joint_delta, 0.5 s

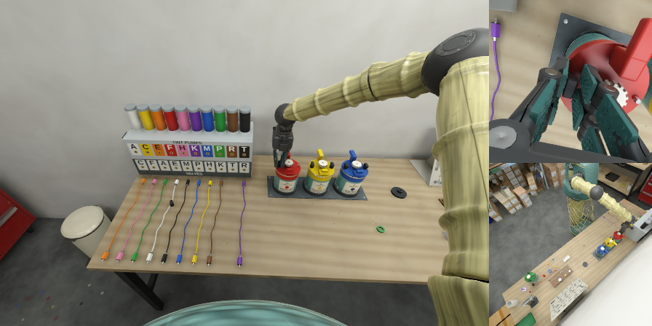R joints 114 22 36 86 -57 -52 44, 836 -160 172, -2 1 -100, -5 -100 -1, 16. Torso joints 767. Base. Camera 133 -1 820, 73 0 -68, -1 -100 0

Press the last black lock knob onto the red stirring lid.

R521491503510509494505520 B500500500
